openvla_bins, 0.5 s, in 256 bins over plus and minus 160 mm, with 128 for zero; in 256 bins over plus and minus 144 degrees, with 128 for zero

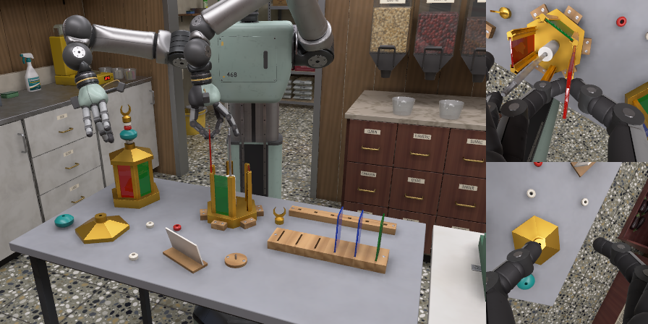R -376 -71 1193, 34 94 5, 12 1 -99, 53, tips 0 -36 145, 23 103 129, 0 35 147, -23 103 129. L -98 -83 1266, 13 95 27, -99 15 -5, 0, tips 0 10 144, 23 -77 145, 0 -5 146, -23 -77 145. Base. Camera 1489, -2 -93 -36

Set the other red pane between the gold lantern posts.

128 128 128 128 128 128 108 128 128 128 128 128 128 128 128 128 128 128 128 129 188 151 128 128 128 0 128 128 128 128 128 128 128 128 128 128 128 128 128 128 128
